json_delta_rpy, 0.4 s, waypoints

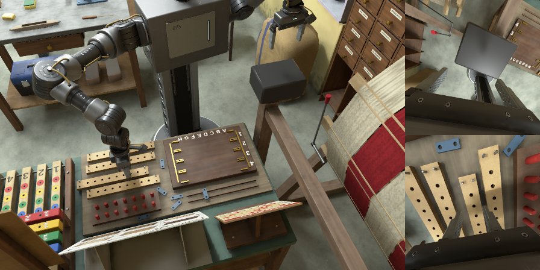R 461 -430 53, 0 0 -100, 98 -18 0, 46. L 409 264 395, 0 0 -100, -2 -100 0, 110. Base. Camera 1230 -436 1129, -58 25 -78, 42 91 -2

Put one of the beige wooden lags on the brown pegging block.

{"right": {"position": {"x": -7.2, "y": -63.3, "z": -17.8}}, "left": {"position": {"x": -0.1, "y": -0.1, "z": 0.1}}}
